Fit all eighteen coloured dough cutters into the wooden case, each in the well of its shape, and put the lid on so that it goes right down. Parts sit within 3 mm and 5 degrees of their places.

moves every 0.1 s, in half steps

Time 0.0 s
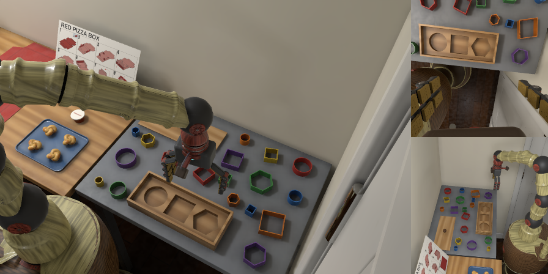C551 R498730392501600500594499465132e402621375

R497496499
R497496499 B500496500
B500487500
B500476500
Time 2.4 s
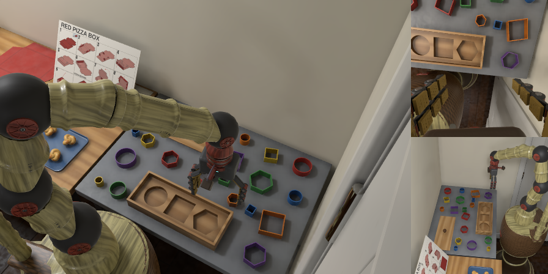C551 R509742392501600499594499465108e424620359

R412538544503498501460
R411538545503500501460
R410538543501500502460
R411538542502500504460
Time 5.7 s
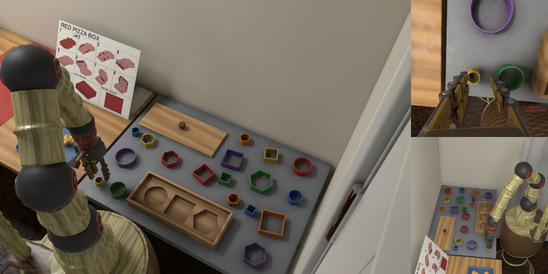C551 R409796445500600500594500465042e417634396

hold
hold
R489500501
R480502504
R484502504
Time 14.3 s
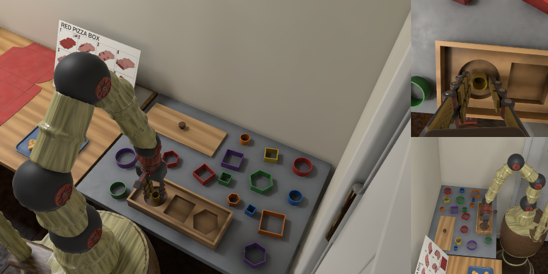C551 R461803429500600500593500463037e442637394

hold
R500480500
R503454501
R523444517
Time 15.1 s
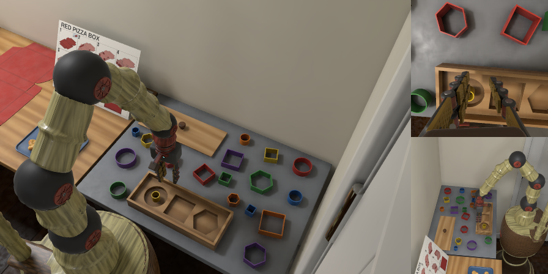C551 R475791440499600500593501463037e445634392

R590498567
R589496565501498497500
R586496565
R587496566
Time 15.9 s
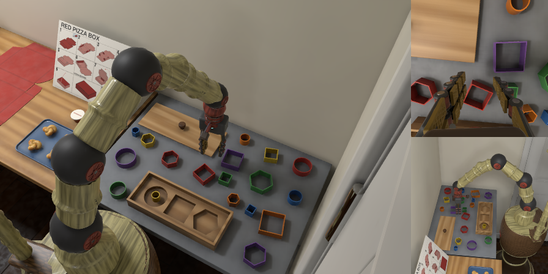C551 R514791470499600499593501464052e466649412

R587498566
R587498566
R587498566
R584500565
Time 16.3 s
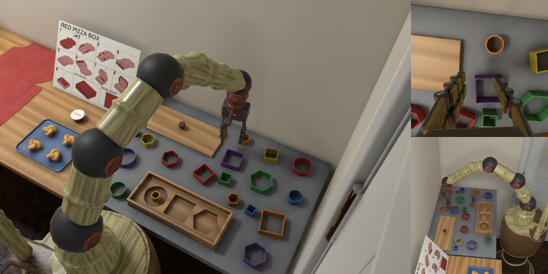C551 R533791485499600499594501465052e477661420

R578506562
R557516546
R529526523
R508520507503498496500
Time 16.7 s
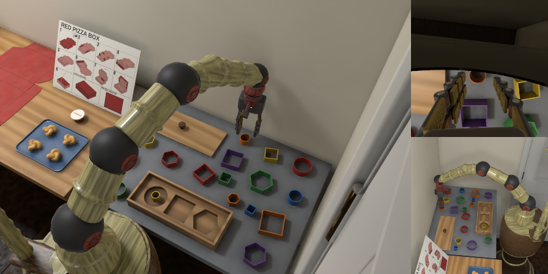C551 R547796495499600499594501465052e486673427

R498506501
hold
hold
hold
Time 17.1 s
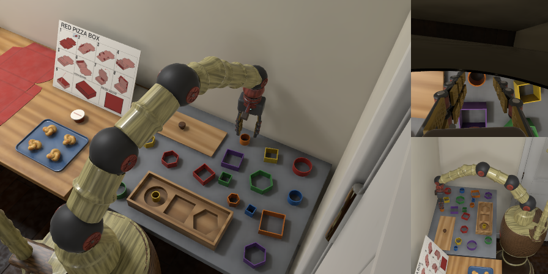C551 R547796495500600500594500465052e485673427

hold
hold
R495496498
hold
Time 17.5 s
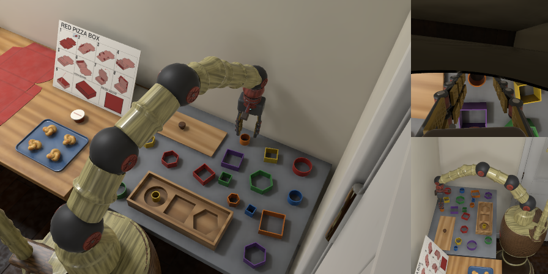C551 R546797495500600500594500465052e485673427

hold
hold
R491512500
R488530502
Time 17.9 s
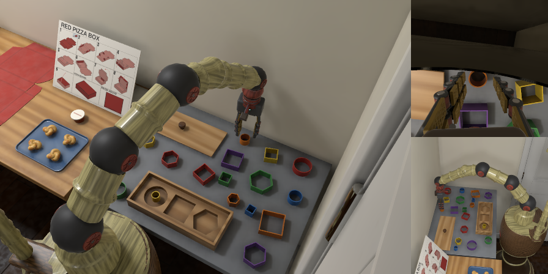C551 R545799495500600500594500465052e485674428

R489536501
R497526499500500500482
R498512496
R498502496
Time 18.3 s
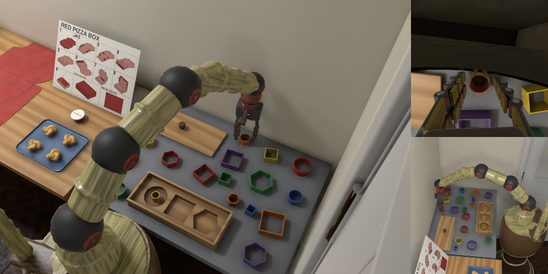C551 R545805496500600500594500465052e486677429

hold
hold
hold
hold
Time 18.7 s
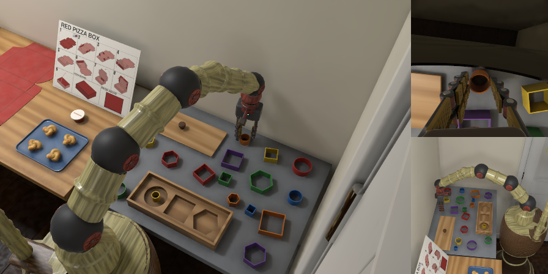C551 R545804495500600500594500465039e486677429

hold
hold
R497470499
R494442497
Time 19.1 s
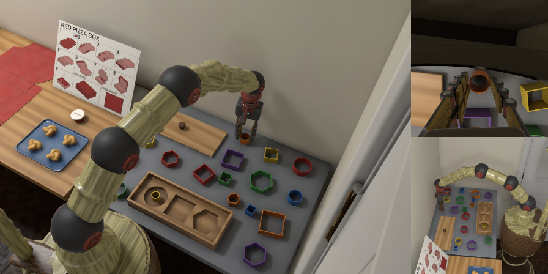C551 R545801496500600500594500465039e486676429

R478418485
R456418465
R434438447500502500500
R418466434
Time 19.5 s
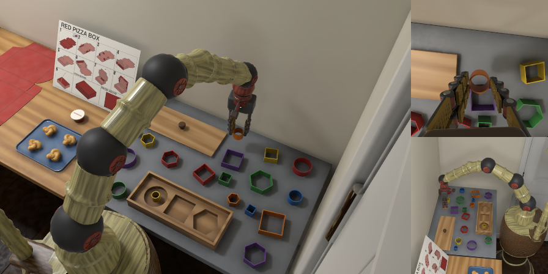C551 R535787487501600501594500465039e478661421

R410488428
R409494429
R409498429
R409498429498502501500
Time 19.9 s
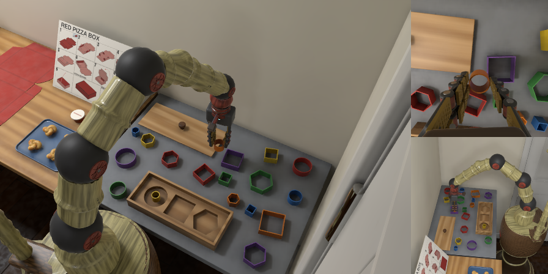C551 R516787473501600501593500464039e467649412

R408498428
R408496428
R409496427
R409496427
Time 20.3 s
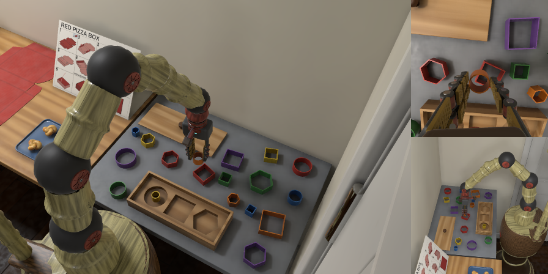C551 R496787457501600501593499464039e455640402

R410498428499502503500
R410498428
R412496427
R412496427
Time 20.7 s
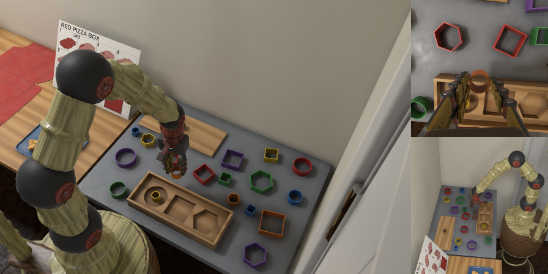C551 R477787442501600501593500463039e444633391

R414500431
R419506435
R438516450
R461522467501502502500
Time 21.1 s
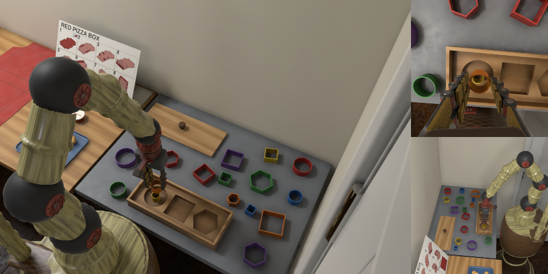C551 R462789430501600501593500463039e436630382

R482522485
R496514493
R502506499
hold
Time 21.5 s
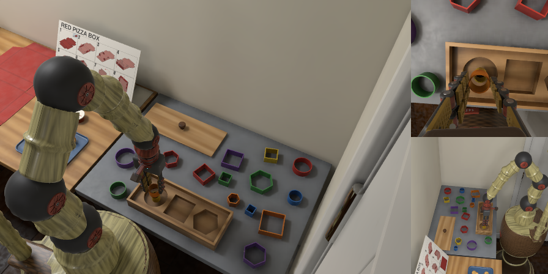C551 R460793429500600501592500462039e436632384

R501498497
hold
hold
hold
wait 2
